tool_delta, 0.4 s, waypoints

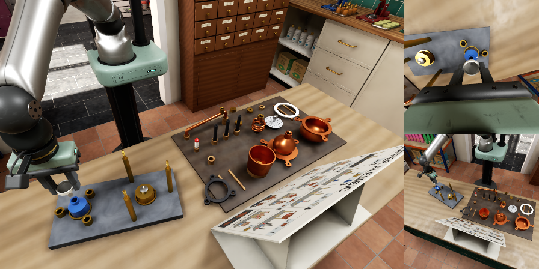R -303 459 293, 0 100 0, -96 0 -27, 37. Base. Camera 588, 2 69 72, 100 -4 0

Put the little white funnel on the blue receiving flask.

R500499511500500498490 B500500500
